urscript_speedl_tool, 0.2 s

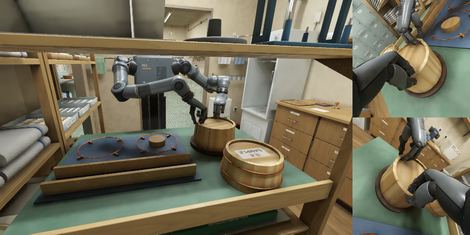R 118 289 799, -1 100 -4, 100 1 4, 6, tips 17 34 124, 24 55 125, 6 57 124, -14 43 57. L 242 290 899, -1 100 -3, 30 3 95, 6, tips 17 -35 124, 24 -57 125, 6 -57 124, -14 -43 57. Base. Camera 1227, 0 32 95, 100 -1 0

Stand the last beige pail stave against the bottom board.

speedl(in_tool([0.000, 0.000, 0.000, 0.00, 0.00, 0.00]), a=5) # right
rq_move(255) # right
set_thumb([-0.011, -0.043, 0.020]) # right
set_index([0.005, 0.025, 0.012]) # right
set_middle([0.000, 0.012, 0.009]) # right
set_ring([0.000, 0.000, 0.000]) # right
speedl(in_tool([0.000, 0.000, 0.000, 0.00, 0.00, 0.00]), a=5) # left
rq_move(255) # left
set_thumb([-0.004, 0.043, 0.017]) # left
set_index([0.005, -0.020, 0.009]) # left
set_middle([0.000, -0.016, 0.010]) # left
set_ring([0.000, 0.000, 0.000]) # left
set_base([0.000, 0.000, 0.00])
